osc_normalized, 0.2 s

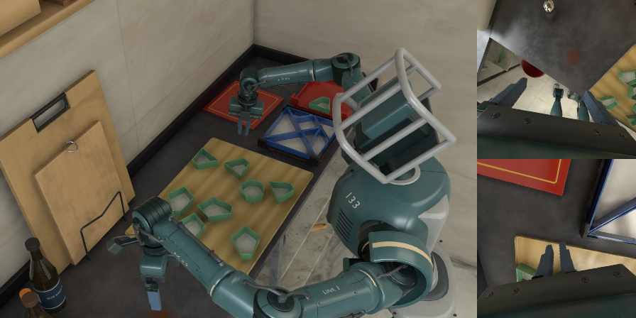R 431 -539 71, 9 -1 -100, -100 -1 -9, 13. L 522 246 271, 0 0 -100, 0 -100 0, 110. Base. Camera 268 979 1301, 9 -74 -66, -99 -12 0

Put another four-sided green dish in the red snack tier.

[0.231, 0.193, -0.001, 0.004, 0.005, 0.458, 0.76, 0.000, 0.000, 0.000, 0.000, 0.000, 0.000, -1.00, 0.000, 0.000, 0.000]
